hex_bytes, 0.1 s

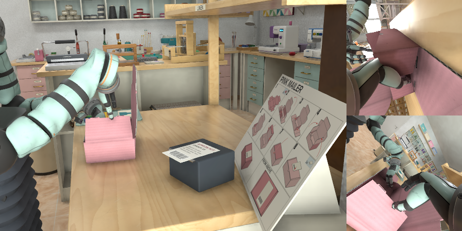R -184 224 921, 7 94 33, -16 -31 94, 43, tips 13 11 105, 18 66 106, 3 67 105. L -198 343 1076, 75 66 9, -18 7 98, 0, tips 13 -35 104, 18 -45 105, 1 -43 106. Base. Camera 1142, -1 26 97, 100 3 0

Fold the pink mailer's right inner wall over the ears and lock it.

7EE72E74C7478258094B7800800800800800800800800800800800800800800800FFF7F3802801800800800800800800800800800
